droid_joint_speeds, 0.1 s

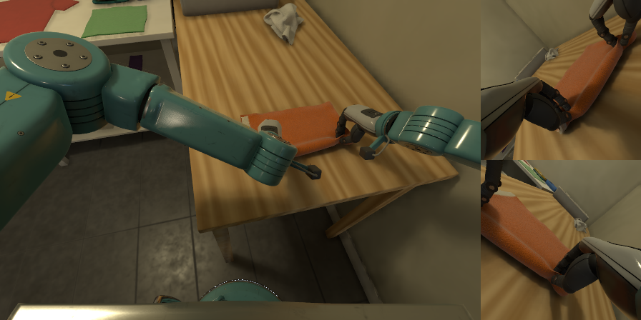R joints 68 68 -77 117 32 -45 55, 543 -272 32, 18 4 -98, 95 23 19, 2, tips 14 34 123, 19 49 124, 5 52 125. L joints 99 0 -113 102 34 -83 113, 495 -71 32, 19 -2 -98, -98 8 -19, 2, tips 18 -38 123, 26 -53 125, 4 -56 125. Torso joints 219. Base. Head 0 57. Camera 176 0 479, 54 0 -84, 0 -100 0

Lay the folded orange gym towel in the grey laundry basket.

[0.11, 0.02, 0.10, 0.06, 0.08, -0.05, -0.05, 1.00, 0.000, 0.000, 0.000, 0.000, 0.000, 0.000, 0.000, 0.000, 0.000, 0.13, 0.07, 0.10, 0.08, -0.01, -0.07, -0.07, 1.00, 0.001, -0.014, 0.000, -0.003, 0.021, -0.007, 0.000, 0.000, 0.000, 0.001, 0.000, 0.000, 0.00, 0.00, 0.00]
